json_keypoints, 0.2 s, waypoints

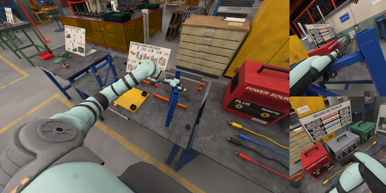R 382 -348 1264, 48 66 -57, 59 -73 -34, 81, tips 13 -10 103, 18 89 104, 3 90 105. L 510 111 992, -16 -45 -88, -57 77 -29, 0, tips 53 -80 67, 18 -33 58, 4 -37 44. Base. Head 32 43. Camera 111 43 1404, 55 38 -74, 52 -85 -5
{"right": {"points": [323.7, -427.5, 1332.8, 351.9, -311.6, 1280.9, 411.7, -385.0, 1246.9], "thumb": [12.7, -10.4, 103.3], "index": [17.8, 89.0, 104.3], "middle": [3.4, 89.7, 105.3]}, "left": {"points": [529.1, 165.4, 1097.1, 504.6, 119.0, 988.7, 515.9, 103.6, 994.6], "thumb": [53.3, -80.4, 66.7], "index": [18.4, -33.3, 58.3], "middle": [4.3, -37.0, 43.8]}, "base": [0.0, 0.0, 0.000], "head": [0.552, 0.757]}

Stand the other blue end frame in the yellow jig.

{"right": {"points": [322.8, -427.9, 1332.8, 351.1, -311.9, 1281.1, 410.9, -385.3, 1247.1], "thumb": [12.6, -10.3, 103.3], "middle": [3.4, 89.6, 105.3]}, "left": {"points": [525.0, 182.8, 1098.9, 507.3, 134.2, 990.2, 520.5, 120.3, 996.1], "thumb": [53.7, -80.2, 66.9], "index": [18.4, -34.3, 52.2], "middle": [3.8, -40.6, 44.1]}, "base": [0.0, -0.1, 0.000]}
